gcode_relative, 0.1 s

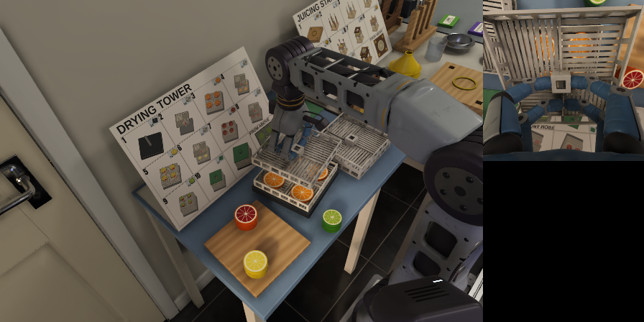R 677 -79 920, 1 -1 -100, -16 99 -1, 21, tips 18 -22 131, 18 16 132, -18 8 128, -18 -8 128. Camera 301 393 1538, 52 -44 -73, -71 -70 -9

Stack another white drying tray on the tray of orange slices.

G91 G1 X-0.3 Y0.4 Z-12.1 A0.0 B0.0 C0.0 S6.7
